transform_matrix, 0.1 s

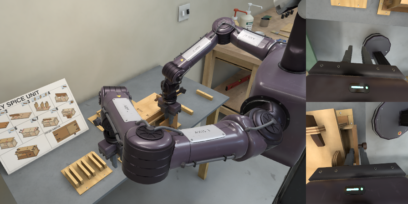R 494 -48 112, 0 0 -100, -98 18 0, 17. L 466 340 210, 0 0 -100, -19 -98 0, 26. Base. Camera 27 726 901, 47 -65 -60, -81 -58 -1
right matrix: -0.177 -0.984 0.001 0.494 -0.984 0.177 -0.005 -0.048 0.004 -0.002 -1.000 0.112; gripper: 0.017
left matrix: 0.982 -0.190 0.000 0.466 -0.190 -0.982 -0.003 0.340 0.001 0.003 -1.000 0.210; gripper: 0.026
base: 0.000 0.000 0.000

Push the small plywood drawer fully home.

right matrix: -0.177 -0.984 0.009 0.493 -0.984 0.177 -0.003 -0.048 0.001 -0.009 -1.000 0.129
